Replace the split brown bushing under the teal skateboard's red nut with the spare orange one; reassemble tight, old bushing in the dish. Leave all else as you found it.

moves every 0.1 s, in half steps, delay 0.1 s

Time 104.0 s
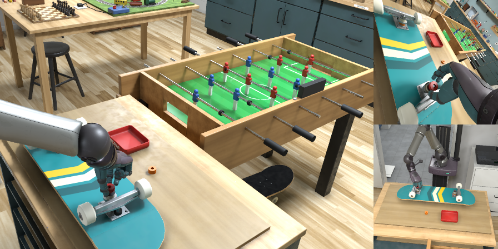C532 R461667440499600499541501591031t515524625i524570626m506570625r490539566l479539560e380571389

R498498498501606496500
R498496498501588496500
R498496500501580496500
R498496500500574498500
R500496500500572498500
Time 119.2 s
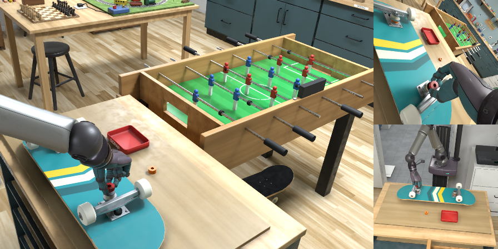C532 R461666440501600498522501597018t515530624i524562625m506563625r490543556l478542551e382572390

R500498498502350502500
R500498498502350502500
R500498498501350504500
R500498498499350504500t499511497m501495498
R500498500499350504500
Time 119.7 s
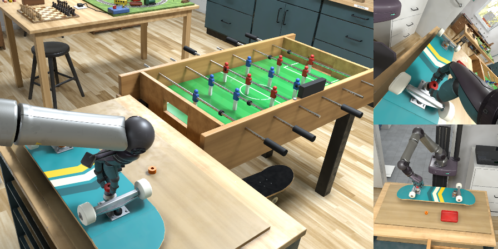C532 R461666440502600500423501563018t515530624i524562625m506563625r490543556l478542551e410590386

R500496500499368504500
R500492500499408504500
R498490500
R498492500
hold
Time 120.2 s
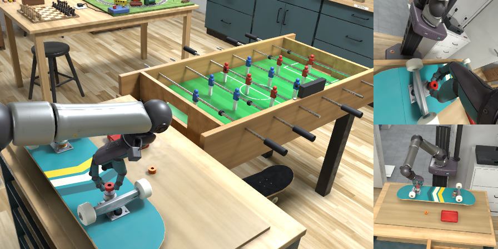C532 R462665440501600501400501508018t514530624i524562625m507564625r490543556l478542551e418596393

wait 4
R498498500
hold
hold
R498488502500502500500t502511497
R497480504500506500500
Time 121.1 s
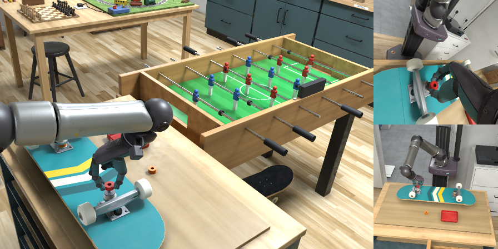C532 R461665440500600500400500508018t514530624i524562625m507564625r490543556l478542551e418596394

R495476517500524500500
R495478532500544500500
R494486550500572500500
R493498564500594500500
R493512576500608500500
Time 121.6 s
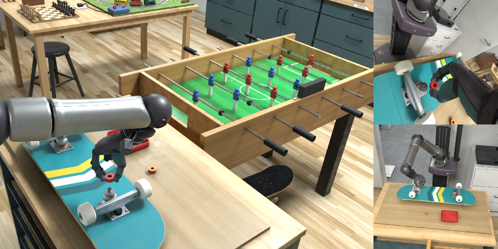C532 R461662445500600500405500533018t515530624i524561625m507564625r490543556l478542551e416594394

R493528578500614500500
R494548572500606500500
R494566562502592500500
R495572544502566498500
R496566526502540498500
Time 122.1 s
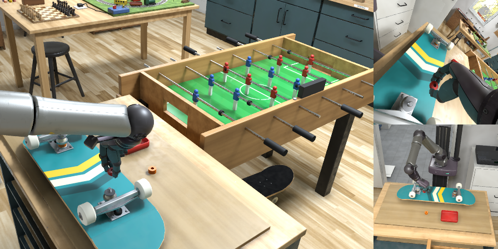C532 R460671460499600500451500587018t515530624i524561625m507564625r490543556l478542551e409587392

R496554512500520498500
R497540504
R498524502
hold
hold
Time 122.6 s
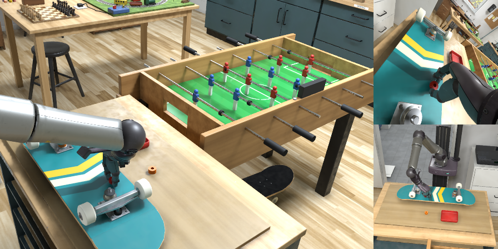C532 R460679462500600500459500591018t515530624i524561625m507564625r490543556l478542551e410588392

hold
hold
Rt501506499i500498500m500497499
Rt500501500i500499500m500499500
Rt500498500i500502500m500502500
Rt500496500i500504500m500504500
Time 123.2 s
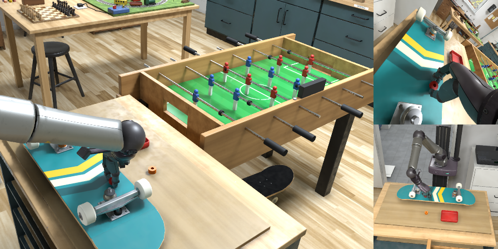C532 R460679462500600500459500591020t515528625i524562626m507565626r490543556l478542551e410589392

Rt500492500i500511500m500509500r500499502l500499501
Ri500509500m500507500r500499504l501497503
Rt500496500m500504500l501498505
Rr500499506l500499503
Rl500500502
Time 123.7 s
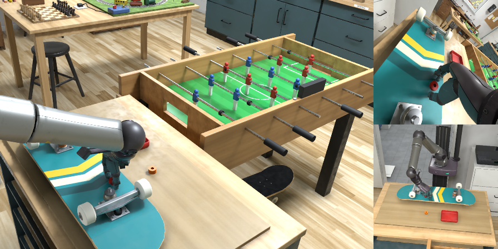C532 R460679462500600500459500591037t515521625i524573626m507573625r490541561l478539555e410589392

Rr500499504l501500502
R498490500r500500502l501500502
R498472500r500500502
R499450494500508500500l500500502
R499430484500522500500
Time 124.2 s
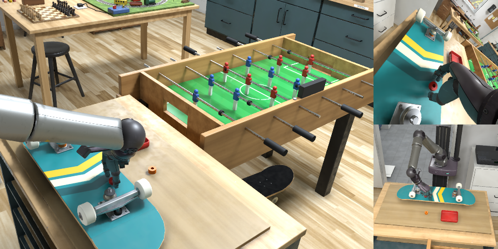C532 R460676462500600500460500592037t515521625i524573626m507573625r490541566l479539558e409587392

R499424467502544500500
R500428449502570498500
R503442436502590498500
R504456426502604500500
R505470424502606500500
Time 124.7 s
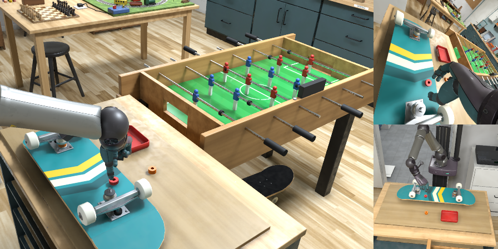C532 R460664454501600501496499600037t515521625i524573626m507573625r490541566l478539559e395578390

R504482426502604500500
R503492436502590498500
R500500449502570498500
R499502467500546498500
R501502482500524500500
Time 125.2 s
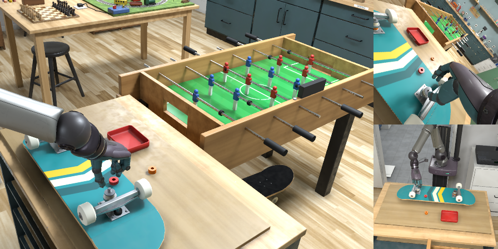C532 R461661441501600502557498582037t515521625i524573626m507573625r490541566l478539559e373568395

R499500492
hold
hold
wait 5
R500514498m499500500
R500528498
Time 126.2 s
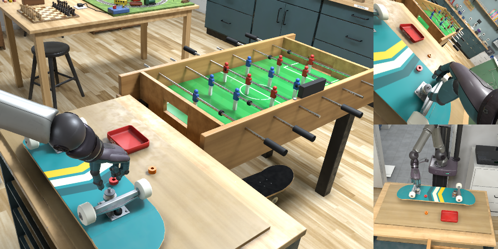C532 R461662440501600502560498580037t515521625i524573626m507573625r490541566l478539559e372568395

R500540498
R500542500
R498536500
R498530500
hold
